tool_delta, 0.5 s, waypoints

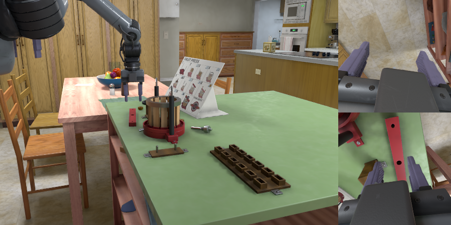R -155 276 1230, 0 100 -1, -99 0 -13, 49. L -545 82 1132, 0 100 0, 98 0 -20, 94. Base. Camera 380, 0 27 96, 100 0 0

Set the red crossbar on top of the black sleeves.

R456506557500500501500 L500500500 B500500500
